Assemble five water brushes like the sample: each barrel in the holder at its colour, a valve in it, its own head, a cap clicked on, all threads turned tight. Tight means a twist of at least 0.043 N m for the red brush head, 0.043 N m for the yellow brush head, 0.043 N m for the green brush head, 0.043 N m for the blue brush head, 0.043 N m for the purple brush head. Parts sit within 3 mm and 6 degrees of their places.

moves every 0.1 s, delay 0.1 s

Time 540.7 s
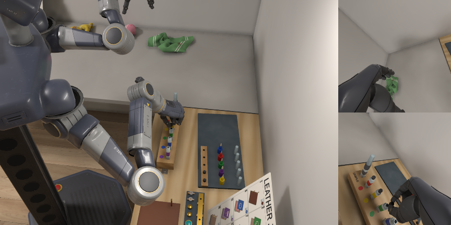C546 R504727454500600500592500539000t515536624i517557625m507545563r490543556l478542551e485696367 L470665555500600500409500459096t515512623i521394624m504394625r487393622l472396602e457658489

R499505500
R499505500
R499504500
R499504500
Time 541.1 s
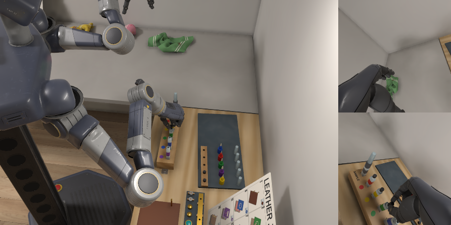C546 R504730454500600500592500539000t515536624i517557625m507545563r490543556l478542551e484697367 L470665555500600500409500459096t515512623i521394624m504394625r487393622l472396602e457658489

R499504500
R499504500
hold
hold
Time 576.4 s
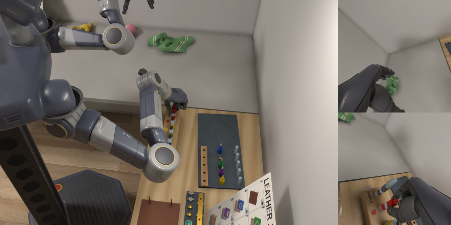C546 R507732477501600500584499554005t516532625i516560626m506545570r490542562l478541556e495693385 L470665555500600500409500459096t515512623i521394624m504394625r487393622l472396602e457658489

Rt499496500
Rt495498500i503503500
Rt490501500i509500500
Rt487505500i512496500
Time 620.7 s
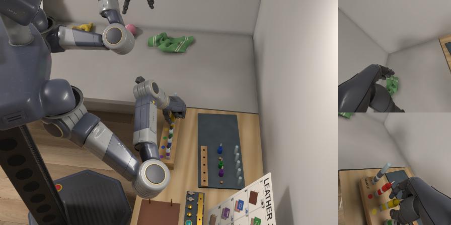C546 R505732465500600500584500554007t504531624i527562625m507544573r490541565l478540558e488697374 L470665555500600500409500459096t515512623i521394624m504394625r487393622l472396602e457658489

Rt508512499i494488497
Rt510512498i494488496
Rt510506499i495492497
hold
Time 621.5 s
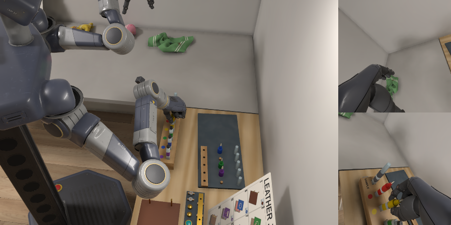C546 R505732465500600500584500554001t507535625i523558625m507544573r490541565l478540558e488697374 L470665555500600500409500459096t515512623i521394624m504394625r487393622l472396602e457658489

hold
Rt509513495i498488496
Ri500488496
Rt501498500i498502500
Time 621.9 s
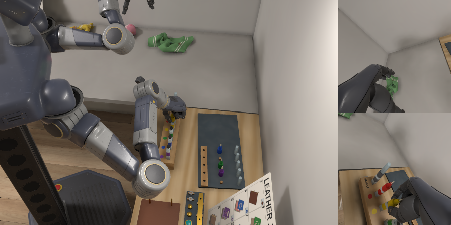C546 R505732465500600500584500554004t516533625i517560625m507544573r490541565l478540558e488697374 L470665555500600500409500459096t515512623i521394624m504394625r487393622l472396602e457658489

Rt500495500i499505500
Rt498495500
R499500500t494497500i505503500
Rt488501500i510499500
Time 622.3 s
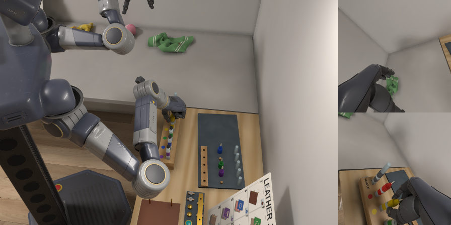C546 R505732465500600500584500554010t517529624i515564625m507544573r490541565l478540558e488697374 L470665555500600500409500459096t515512623i521394624m504394625r487393622l472396602e457658489

Rt486505500i513495500
Rt490507500i509493500
Rt498509499i502492499
Rt506511499i496489498
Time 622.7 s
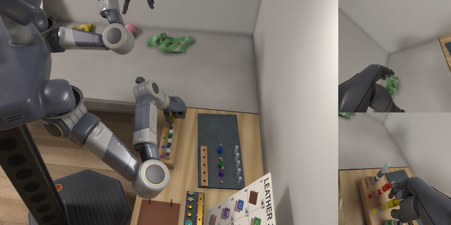C546 R505732465500600500584500554005t502532625i528561626m507544573r490541565l478540558e488697374 L470665555500600500409500459096t515512623i521394624m504394625r487393622l472396602e457658489

Rt510512498i494487496
Rt510507499i495492497
Rt510507499
Rt510507498
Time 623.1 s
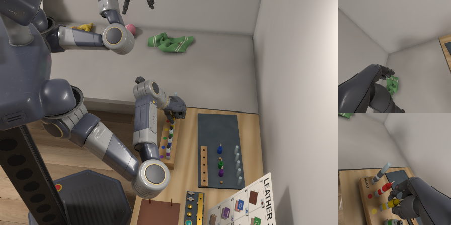C546 R505732465500600500584500554000t505538624i526555625m507544573r490541565l478540558e488697374 L470665555500600500409500459096t515512623i521394624m504394625r487393622l472396602e457658489

Rt510508497i496491496
Rt510509497i495491496
Rt510510497i494490496
Rt509511496
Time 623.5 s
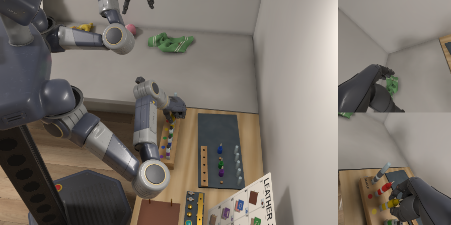C546 R505732465500600500584500554002t509535625i523558625m507544573r490541565l478540558e488697374 L470665555500600500409500459096t515512623i521394624m504394625r487393622l472396602e457658489

Rt509513496i497489496
hold
Rt502499500i498502500
Rt501496499i499505500
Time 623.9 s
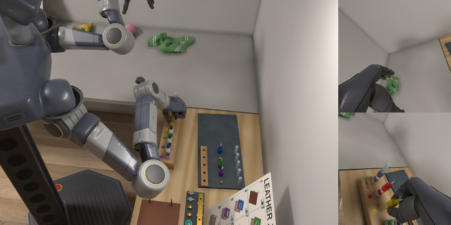C546 R505732465500600500584500554005t516532625i516560625m507544573r490541565l478540558e488697374 L470665555500600500409500459096t515512623i521394624m504394625r487393622l472396602e457658489

Rt499495499i499505500
Rt496497500i502503500
Rt491500500i508500500
Rt487504500i513496500
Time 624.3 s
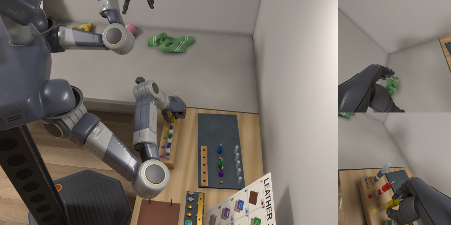C546 R505732465500600500584500554010t516529624i515564625m507544573r490541565l478540558e488697374 L470665555500600500409500459096t515512623i521394624m504394625r487393622l472396602e457658489

Rt488507500i512494500
Rt494508500i505493499
Rt503510499i498491498
Rt509512498i494488496
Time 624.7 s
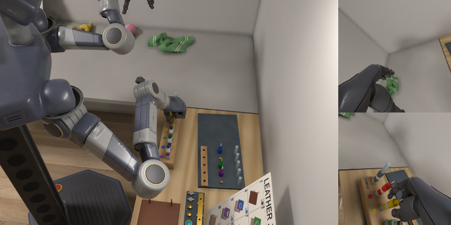C546 R505732465500600500584500554003t502534625i529559625m507544573r490541565l478540558e488697374 L470665555500600500409500459096t515512623i521394624m504394625r487393622l472396602e457658489

Rt511508499
Ri495492497
Rt510506499
Rt510508498i495492497
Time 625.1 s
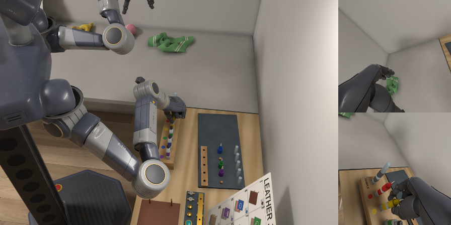C546 R505732465500600500584500554000t506537625i526556625m507544573r490541565l478540558e488697374 L470665555500600500409500459096t515512623i521394624m504394625r487393622l472396602e457658489

Rt510509497i495492496
Rt510510496i495491496
Rt511511496i496490496
Ri497489496
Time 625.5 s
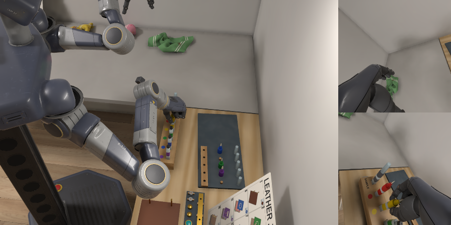C546 R505732465500600500584500554003t509534625i521559625m507544573r490541565l478540558e488697374 L470665555500600500409500459096t515512623i521394624m504394625r487393622l472396602e457658489

hold
Rt502500499i498501500
Rt501498499i499504500
Rt500496499i499506500
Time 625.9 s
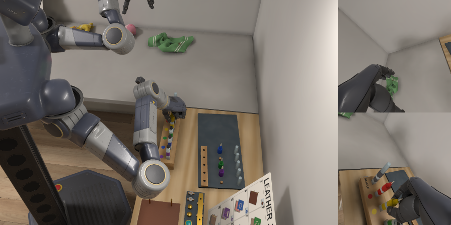C546 R505732465500600500584500554005t516532625i516560625m507544573r490541565l478540558e488697374 L470665555500600500409500459096t515512623i521394624m504394625r487393622l472396602e457658489

Rt499497500i501504500
Rt493498500i506502500
Rt488502500i511498500
Rt486506500i512494500
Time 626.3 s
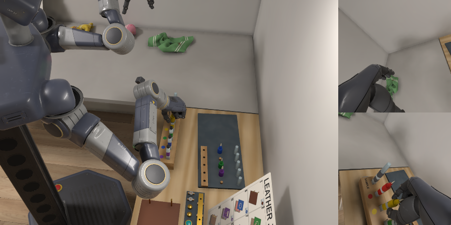C546 R505732465500600500584500554011t515528624i517565625m507544573r490541565l478540558e488697374 L470665555500600500409500459096t515512623i521394624m504394625r487393622l472396602e457658489

Rt492508500i508493500
Rt500509500i501491499
Rt507512499i495489497
Rt510512498i494488496
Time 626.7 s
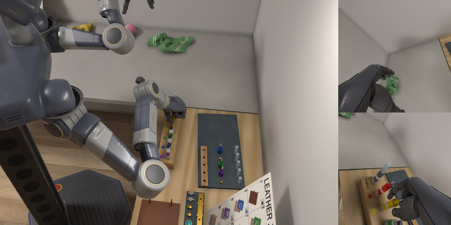C546 R505732465500600500584500554000t502536624i529558625m507544573r490541565l478540558e488697374 L470665555500600500409500459096t515512623i521394624m504394625r487393622l472396602e457658489

Rt510507499i495492497
Rt510506499
Rt510506498i495492496
Rt510508497i495492496
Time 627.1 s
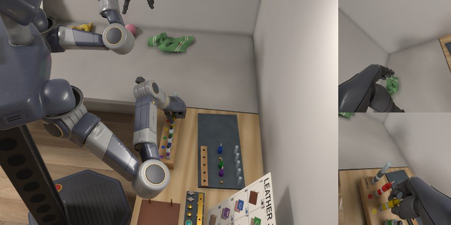C546 R505732465500600500584500554000t506537625i525556625m507544573r490541565l478540558e488697374 L470665555500600500409500459096t515512623i521394624m504394625r487393622l472396602e457658489

R499500500t511509497i495491496
Rt511511496i496491496
Rt510512496i496490496
Rt509513495
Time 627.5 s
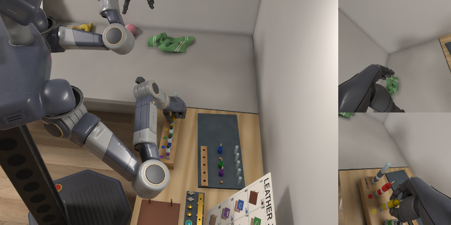C546 R505732465500600500584500554003t510533625i520559625m507544573r490541565l478540558e488697374 L470665555500600500409500459096t515512623i521394624m504394625r487393622l472396602e457658489

hold
Rt502499499i499502500
Rt500496500i499505500
Rt498495500i499505500
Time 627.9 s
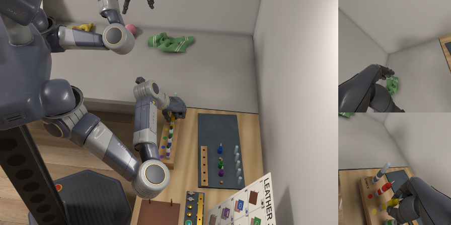C546 R505732465500600500584500554005t517532624i516561625m507544573r490541565l478540558e488697374 L470665555500600500409500459096t515512623i521394624m504394625r487393622l472396602e457658489

Rt495497500i504503500
Rt489500500i509500500
Rt486505500i512496500
Rt488507500i510494500
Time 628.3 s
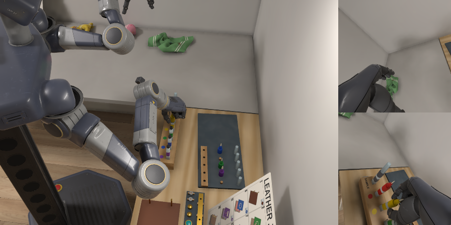C546 R505732465500600500584500554011t512528624i519565625m507544573r490541565l478540558e488697374 L470665555500600500409500459096t515512623i521394624m504394625r487393622l472396602e457658489

Rt496508500i504492500
Rt505511499i498490498
Rt510512498i494487496
Rt511507499i495491497
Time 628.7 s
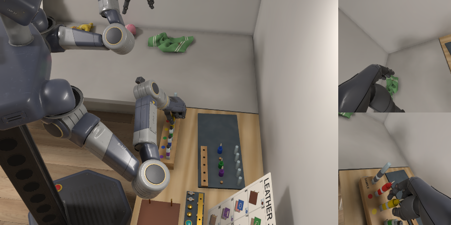C546 R505732465500600500584500554000t503537624i528556625m507544573r490541565l478540558e488697374 L470665555500600500409500459096t515512623i521394624m504394625r487393622l472396602e457658489

Rt510506499
Rt510506499i495492497
Rt510508498
Rt510509497i495491496
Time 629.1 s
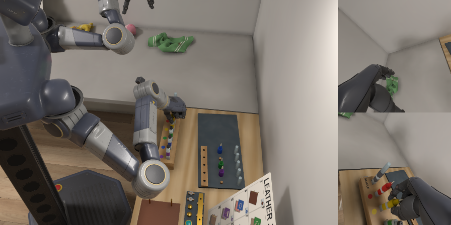C546 R505732465500600500584500554000t507536625i525557625m507544573r490541565l478540558e488697374 L470665555500600500409500459096t515512623i521394624m504394625r487393622l472396602e457658489

Rt510510496i495491496
Rt509511496
Rt509512496i497489496
hold
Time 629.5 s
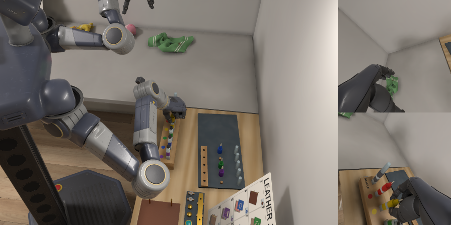C546 R505732465500600500584500554004t512533625i519560625m507544573r490541565l478540558e488697374 L470665555500600500409500459096t515512623i521394624m504394625r487393622l472396602e457658489

Rt502500500i497501500
Rt501497500i498504500
Rt500495499i498505499
Rt498497499i501504499
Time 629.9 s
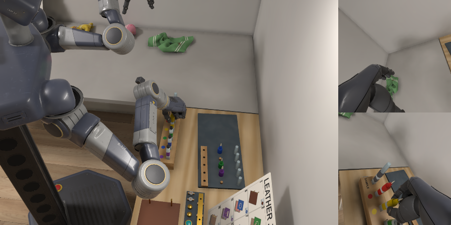C546 R505732465500600500584500554007t516531625i516562626m507544573r490541565l478540558e488697374 L470665555500600500409500459096t515512623i521394624m504394625r487393622l472396602e457658489

Rt493499500i507501500
Rt488503500i512497500
Rt487506500i512494500
Rt492508500i506493500
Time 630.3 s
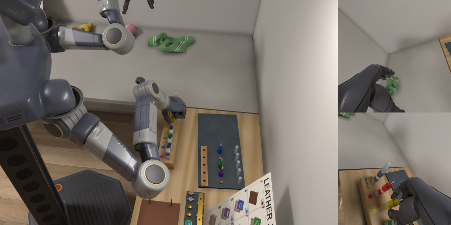C546 R505732465500600500584500554010t510529625i522564625m507544573r490541565l478540558e488697374 L470665555500600500409500459096t515512623i521394624m504394625r487393622l472396602e457658489

Rt501510499i499491499
Rt508512498i495488497
Rt510512498i494488496
Rt510506499i495492497
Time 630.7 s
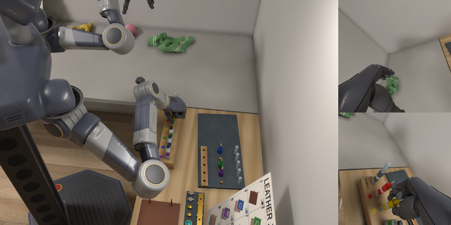C546 R505732465500600500584500554000t504538624i527555625m507544573r490541565l478540558e488697374 L470665555500600500409500459096t515512623i521394624m504394625r487393622l472396602e457658489

Rt510506499
Rt511507498
R499500500i496492496
Rt511510497i495492496
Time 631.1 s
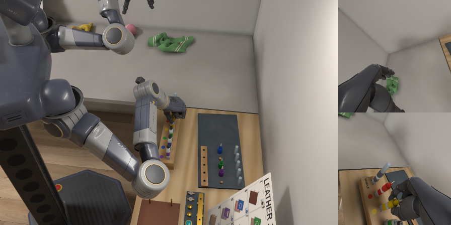C546 R505732465500600500584500554000t507536625i524557625m507544573r490541565l478540558e488697374 L470665555500600500409500459096t515512623i521394624m504394625r487393622l472396602e457658489

Rt511511496i495491496
Ri496490496
Rt509513496
Ri499488496
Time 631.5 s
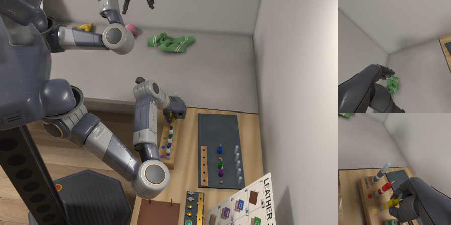C546 R505732465500600500584500554004t513533625i518560625m507544573r490541565l478540558e488697374 L470665555500600500409500459096t515512623i521394624m504394625r487393622l472396602e457658489

Rt501498499i498503500
Rt500495499i499505500
Rt498495500i500505500
Rt494497500i505503500
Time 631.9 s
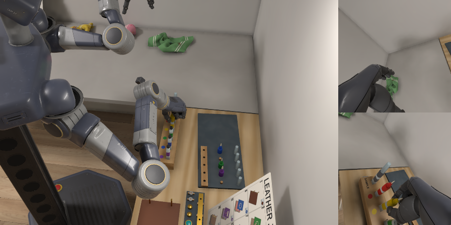C546 R505732465500600500584500554007t517531624i515563625m507544573r490541565l478540558e488697374 L470665555500600500409500459096t515512623i521394624m504394625r487393622l472396602e457658489

Rt489501500i510499500
Rt486506500i512495500
Rt490508500i509493500
Rt498509500i503492499
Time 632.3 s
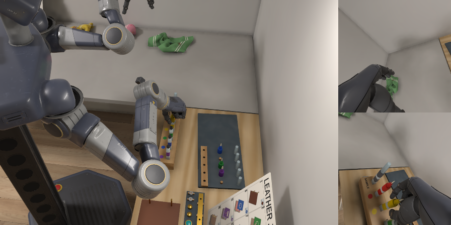C546 R505732465500600500584500554009t506530624i525563625m507544573r490541565l478540558e488697374 L470665555500600500409500459096t515512623i521394624m504394625r487393622l472396602e457658489

Rt506511499i496489498
Rt510512498i494488496
Rt511507499i495492497
hold
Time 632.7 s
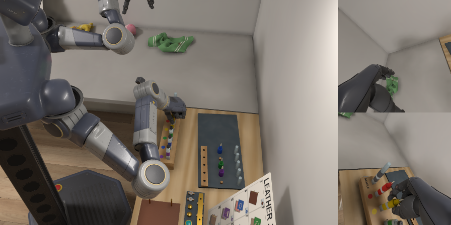C546 R505732465500600500584500554000t504539624i527556625m507544573r490541565l478540558e488697374 L470665555500600500409500459096t515512623i521394624m504394625r487393622l472396602e457658489

Ri495492497
Rt510508497
Rt511509497i495491496
Rt511510496i495491496
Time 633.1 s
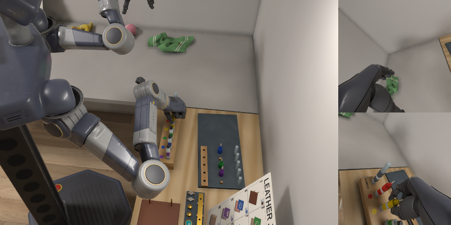C546 R505732465500600500584500554000t507536625i524558626m507544573r490541565l478540558e488697374 L470665555500600500409500459096t515512623i521394624m504394625r487393622l472396602e457658489

Rt510511496
Rt509512496i497489496
hold
Rt502499500i498501500
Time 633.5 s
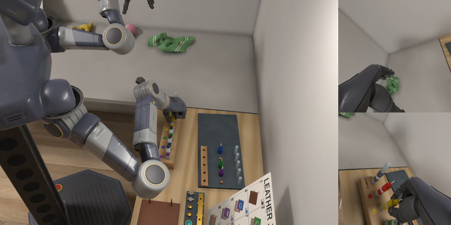C546 R505732465500600500584500554004t514533625i518560625m507544573r490541565l478540558e488697374 L470665555500600500409500459096t515512623i521394624m504394625r487393622l472396602e457658489

Rt500496500i498505500
Rt500495500i499505500
Rt496497499i502504499
Rt491500500i508500500
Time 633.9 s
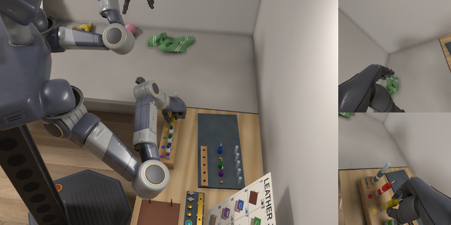C546 R505732465500600500584500554009t516529625i515564625m507544573r490541565l478540558e488697374 L470665555500600500409500459096t515512623i521394624m504394625r487393622l472396602e457658489

Rt487504500i512496500
Rt488507500i512494500
Rt495508499i506493499
Rt503510499i498491498
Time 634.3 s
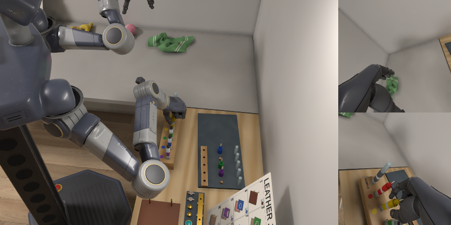C546 R505732465500600500584500554007t504531625i527562625m507544573r490541565l478540558e488697374 L470665555500600500409500459096t515512623i521394624m504394625r487393622l472396602e457658489

Rt509512498i494488497
Rt511508500i494490498
Rt510507499i496492497
Ri496492497
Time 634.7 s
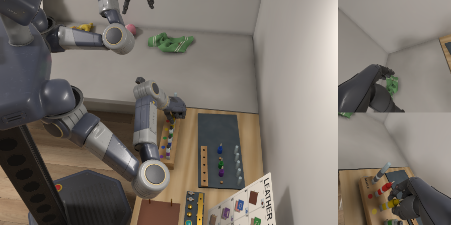C546 R505732465500600500584500554000t505538624i526556625m507544573r490541565l478540558e488697374 L470665555500600500409500459096t515512623i521394624m504394625r487393622l472396602e457658489

Rt509508497i495492496
Rt510509497
Rt510510496i495491495
Rt510511496i496490496
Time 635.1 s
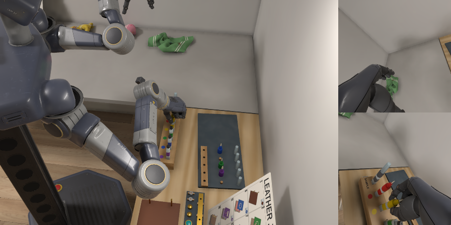C546 R505732465500600500584500554001t508535625i523558625m507544573r490541565l478540558e488697374 L470665555500600500409500459096t515512623i521394624m504394625r487393622l472396602e457658489

Ri496489496
Rt508513496
Rt502500500i498501500
Rt501497499i499503500
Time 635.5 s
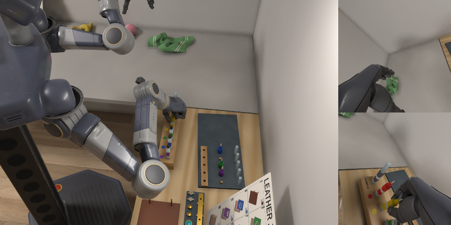C546 R505732465500600500584500554004t516533625i516560625m507544573r490541565l478540558e488697374 L470665555500600500409500459096t515512623i521394624m504394625r487393622l472396602e457658489

Rt500495499i499505500
R499500500t499496500i501504500
Rt493498500i506502500
Rt488503500i511498500
